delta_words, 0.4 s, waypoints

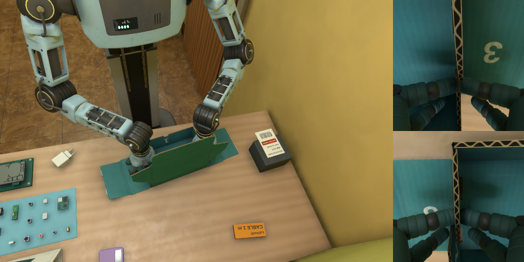R -98 891 358, 1 100 -5, 92 1 39, 0, tips 19 -6 108, 19 6 108, -19 20 126, -19 -20 126. L 123 889 409, 8 97 -22, 93 0 37, 0, tips 19 6 108, 19 -6 108, -19 -24 129, -19 24 129. Base. Camera 915, 9 86 51, 99 -11 0

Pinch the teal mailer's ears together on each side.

R right 2 down 6 near 2 tipnear 1t500510492i500484485m500500500r500500499 L down 2t500490492i500515485m500500500r500500500 B500500500
